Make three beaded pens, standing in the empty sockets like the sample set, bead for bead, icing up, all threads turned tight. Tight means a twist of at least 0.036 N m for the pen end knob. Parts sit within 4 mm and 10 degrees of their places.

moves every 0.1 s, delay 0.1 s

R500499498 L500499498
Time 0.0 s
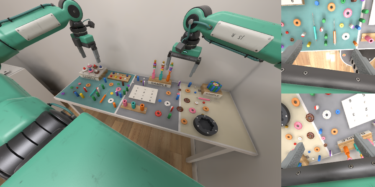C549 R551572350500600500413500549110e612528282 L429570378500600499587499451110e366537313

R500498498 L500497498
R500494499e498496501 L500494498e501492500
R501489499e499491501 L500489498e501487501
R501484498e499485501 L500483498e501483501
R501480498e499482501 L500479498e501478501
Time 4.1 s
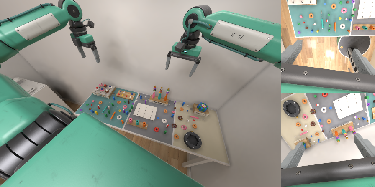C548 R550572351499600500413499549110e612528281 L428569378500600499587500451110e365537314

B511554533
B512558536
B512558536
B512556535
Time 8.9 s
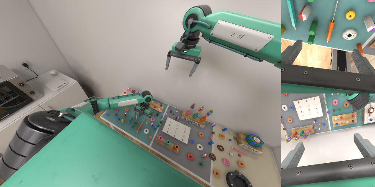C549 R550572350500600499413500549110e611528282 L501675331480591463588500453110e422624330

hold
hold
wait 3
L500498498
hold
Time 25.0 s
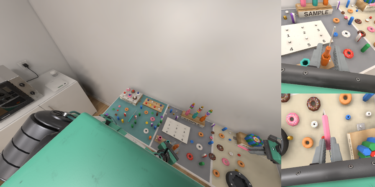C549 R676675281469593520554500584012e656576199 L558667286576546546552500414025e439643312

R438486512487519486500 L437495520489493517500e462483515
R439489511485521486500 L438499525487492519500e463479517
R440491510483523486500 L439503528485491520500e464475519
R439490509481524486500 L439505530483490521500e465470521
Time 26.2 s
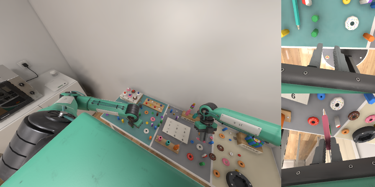C549 R598662293501582442600500501012e642577253 L489672321499600499579500439025e397607331

R429494510478523504500 L475525545481492513500
R430495510480522506500 L487527544483493511500
R430497511483519507500 L498527537487495508500
R433499511485516507500 L507524529493497505500
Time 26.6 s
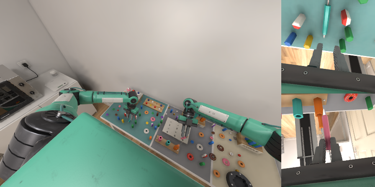C549 R568660297475558423595499469012e627589267 L478682340483594470586499449025e401606334

R441501510490512505500 L509519520
R452503508494508503500e471515515 L508513512500500501500
R467506505498504502500 L505506505
R480508503
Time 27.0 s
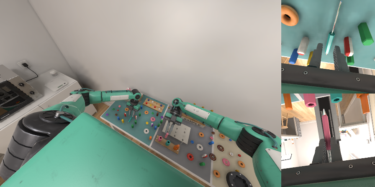C549 R544660302457543420588499453012e613599274 L481690350479591463587500451025e410611336

R491505501
hold
hold
R501499498
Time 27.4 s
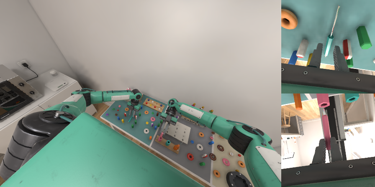C549 R538662303456542421587500451012e609601276 L481691351479591463587500451025e411611336

hold
L501499498
L502499498
hold
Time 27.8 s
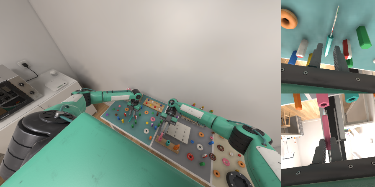C549 R538662303456542421587500452012e609601276 L481691350479591463587500451025e411611336

hold
hold
R501500499500503499500
R501501498500509499500
R502502497501514499500
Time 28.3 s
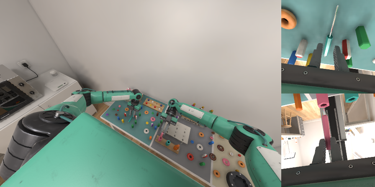C549 R538663303454543422586499449012e610600275 L482691350479591463587500451025e411611336

R503503497502516499500
R502503498502514499500
R501504499501508500500
R500505499
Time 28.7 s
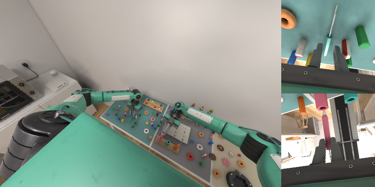C549 R539664303440545434574499433012e618601268 L482691351479591463587500451025e411611337

R499505499
R500505499
R501505499
R501505498
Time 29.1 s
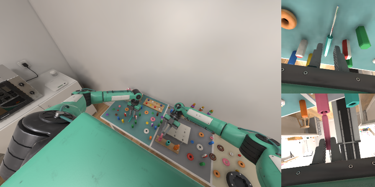C549 R539667303440544434574500432012e617603267 L482691350479591463587500451025e411611336

R500505498
R500506499
R500506499
R500505498
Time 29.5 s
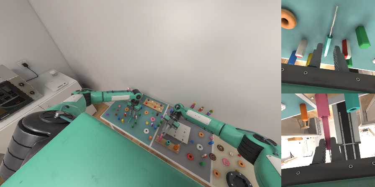C549 R539669303440545434574500432012e616604268 L482691351479591463587500451025e411611336

R500504498
hold
R500499499
hold
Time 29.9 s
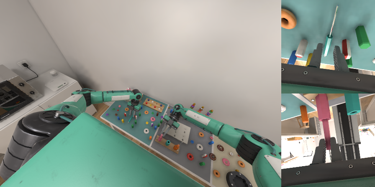C549 R539670303440544434574500433011e616605268 L482691351479591463587500451025e411611337

hold
hold
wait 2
R501505498 L500504499
R501511498 L500509499
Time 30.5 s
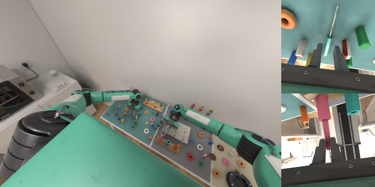C549 R539670303440545434574500433011e616605268 L482691351479591463587500451025e411611336

R500515498 L500511498
R500516497501501499500 L500509499
R499513497 L500506499
R499508497501501499513 L500503499500500500482
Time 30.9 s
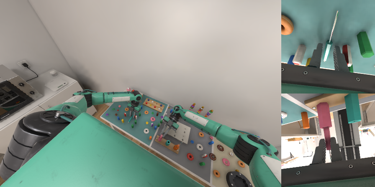C549 R539675303439544434574500432012e614607268 L481696350479591463587500451025e412613336

R499505497
hold
hold
R502498499500500500500 L500497498
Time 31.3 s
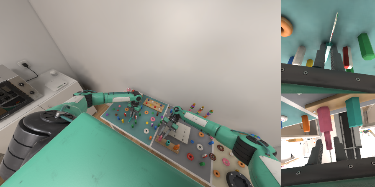C549 R539677302439545434573500432025e613608267 L481696350479591463587500451013e413613336

R504493503 L499490496
R508487510501499499500 L497480493
R514487523507494495503 L496468483
R519491535513488489504 L496460471
